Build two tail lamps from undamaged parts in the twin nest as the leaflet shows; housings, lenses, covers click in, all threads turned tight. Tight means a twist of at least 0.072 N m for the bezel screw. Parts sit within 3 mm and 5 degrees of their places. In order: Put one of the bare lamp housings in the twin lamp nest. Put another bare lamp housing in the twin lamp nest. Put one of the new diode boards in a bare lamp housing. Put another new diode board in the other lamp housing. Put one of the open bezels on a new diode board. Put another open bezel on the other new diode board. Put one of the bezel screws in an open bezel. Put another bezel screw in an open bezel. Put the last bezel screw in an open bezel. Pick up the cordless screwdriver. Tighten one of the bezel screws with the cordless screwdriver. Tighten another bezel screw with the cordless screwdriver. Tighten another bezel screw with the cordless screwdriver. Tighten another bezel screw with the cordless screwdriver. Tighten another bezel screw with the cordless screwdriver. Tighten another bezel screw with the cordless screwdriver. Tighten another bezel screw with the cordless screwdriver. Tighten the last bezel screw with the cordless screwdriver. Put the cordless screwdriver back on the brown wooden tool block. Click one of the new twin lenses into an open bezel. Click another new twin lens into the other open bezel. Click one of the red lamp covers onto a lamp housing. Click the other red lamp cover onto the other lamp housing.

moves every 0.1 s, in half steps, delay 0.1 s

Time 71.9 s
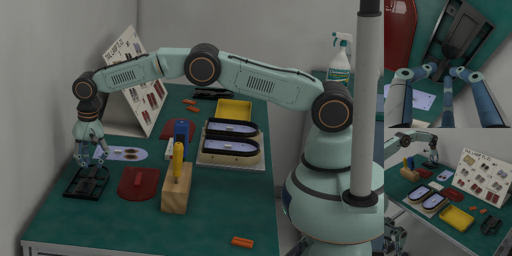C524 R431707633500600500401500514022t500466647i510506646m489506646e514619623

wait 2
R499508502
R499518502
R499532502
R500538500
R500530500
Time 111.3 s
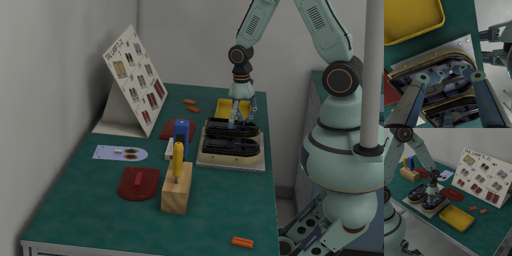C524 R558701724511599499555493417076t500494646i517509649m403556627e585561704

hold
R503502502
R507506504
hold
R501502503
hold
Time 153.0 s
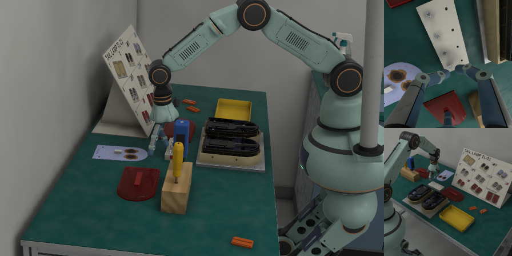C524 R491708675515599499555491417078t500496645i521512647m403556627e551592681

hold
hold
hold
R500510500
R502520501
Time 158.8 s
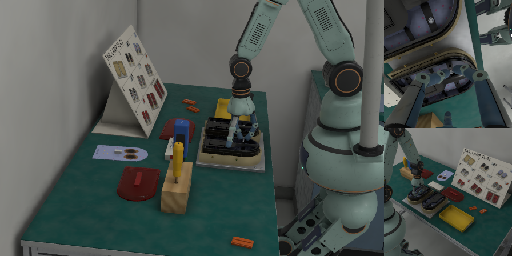C524 R554701685511599499555493417076t500495645i518510648m403556627e584559686

Ri499500500
hold
hold
hold
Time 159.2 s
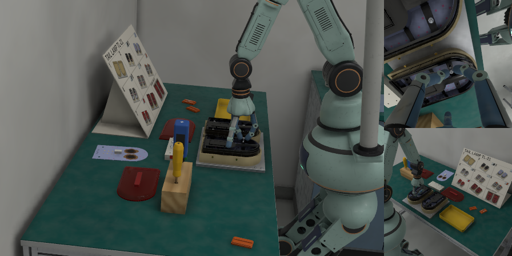C524 R554701685511599499555493417076t500495645i518510648m403556627e583559686

hold
hold
hold
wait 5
R502504501
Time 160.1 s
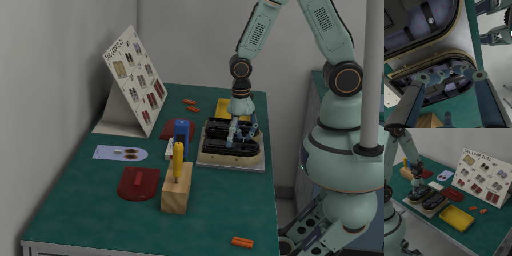C524 R554701685511599499555493417076t500495645i518510648m403556627e583559686

R502508504
R501508503
R500506500
R499506497502498501500
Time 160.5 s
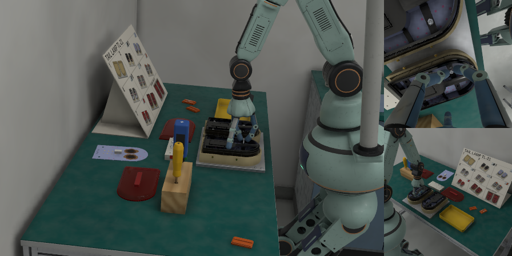C524 R554702686511599498555492417076t500495645i518510648m403556627e582560687

R501506496
R499504497500500500500
R498504499
hold
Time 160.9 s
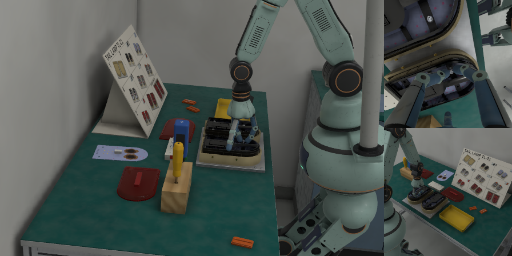C524 R554703685511599499555493417076t500495645i518510648m403556627e581561686

R501502498
R500504500
hold
hold
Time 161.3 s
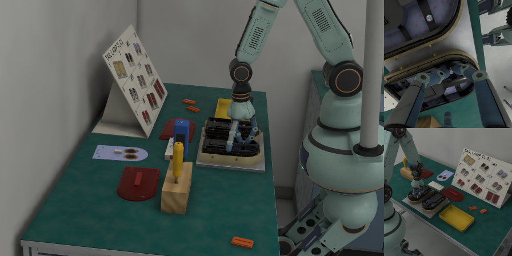C524 R554704685511599499556493417076t500495645i518510648m403556627e580561686

R500500500
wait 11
R500502500
R500506500
R500506500
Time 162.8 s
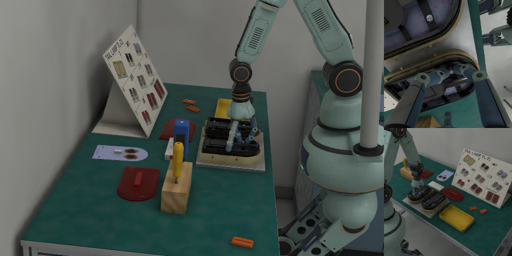C524 R554704685511599499556493417076t500495645i518510648m403556627e580562686

R500504500
hold
hold
hold
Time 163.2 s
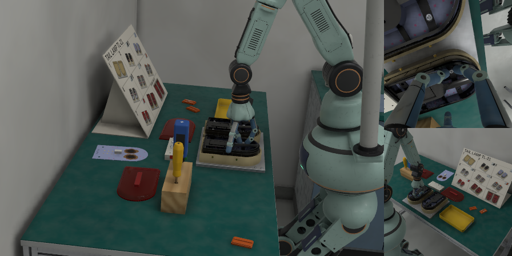C524 R554705685511599499556493417076t500495645i518510648m403556627e579562686

Ri501500500
hold
hold
Ri501501500
hold
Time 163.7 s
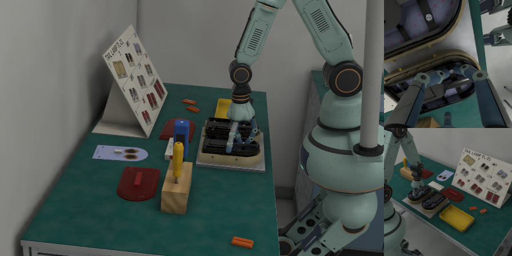C524 R554705685511599499556493417077t500495645i519510648m403556627e579562686

hold
hold
Ri501500500
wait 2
R500490500t500501499i502501498
R497476501
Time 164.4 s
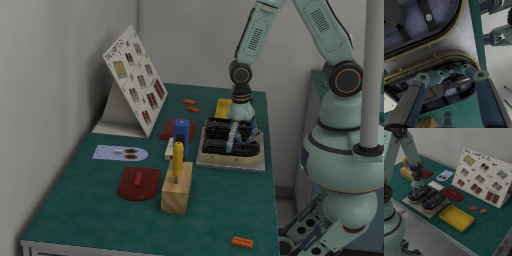C524 R554705685511599499556493417078t500495645i520511648m403556627e580561686

R486458500
R469450499
R441460499
R412480500499500497500
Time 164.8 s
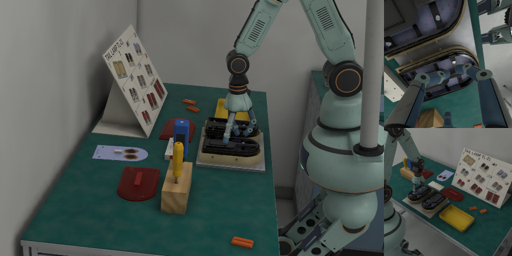C524 R547695685511599499556493417078t500496644i522512646m403556627e585558686

R400496499
R398504498
R398508498500500500500
R401512498500500500500
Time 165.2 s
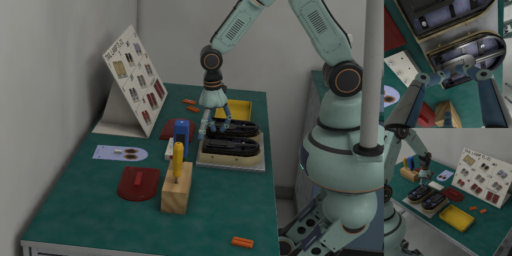C524 R525696684513599499555492417078t500496644i522512646m403556627e573567686

R401514498500500500500
R401516498500500500500
R405522500500500500500
R410526499
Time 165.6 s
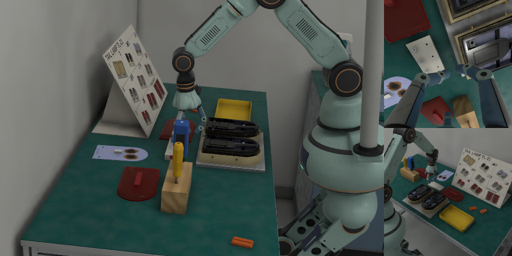C524 R504699684514599499555491417078t500496644i522512646m403556627e560579686

R429532499500500500500
R451536499
R474530500
R491520499
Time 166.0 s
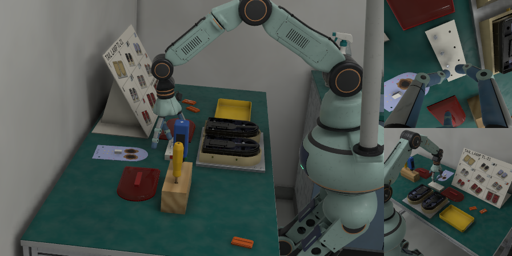C524 R492706684515599499555491417078t500496644i522512646m403556627e552591685

R500512500
hold
hold
R500500500
hold
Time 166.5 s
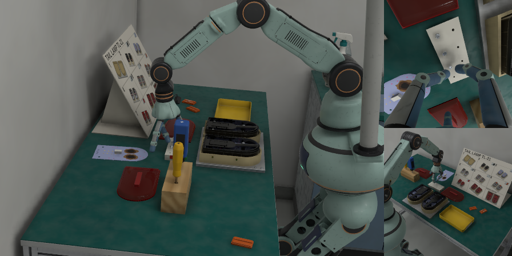C524 R492708684514599499555491417078t500496644i522512646m403556627e551591685

hold
R500510500t500499501
R500520500
R500522500
R500518500
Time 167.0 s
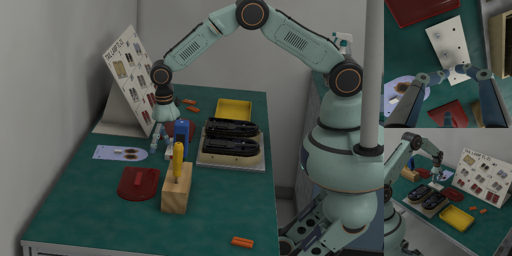C524 R492711684514599499555491417079t500495645i522512646m403556627e550593685

R500510500
hold
hold
Ri499500501
Rt500499500
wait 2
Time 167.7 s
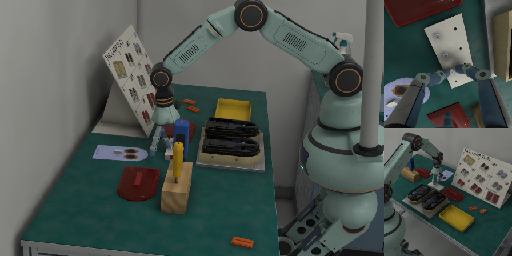C524 R492712684514599499555491417078t500495645i520511647m403556627e550594685

Ri499499500
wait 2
Ri499499501
Ri499499501
hold
Ri499500500
Rt500501500i499500500
Ri499500500
hold
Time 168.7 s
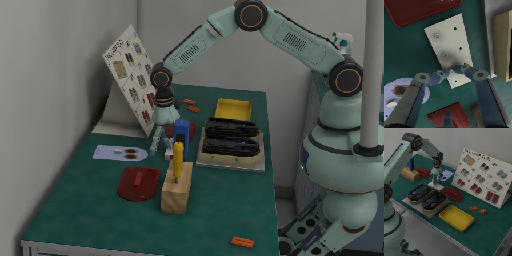C524 R492712684514599499555491417077t500495645i519511648m403556627e550594685

hold
Rt500499500
hold
hold
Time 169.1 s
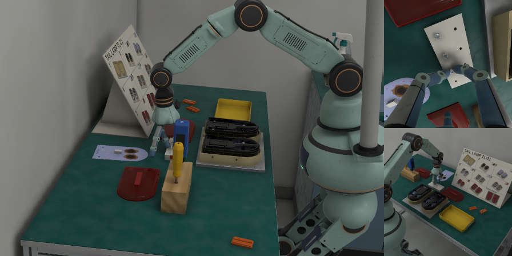C524 R492712684514599499555491417077t500495645i519511648m403556627e550594685

hold
hold
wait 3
R500498500
R500488500
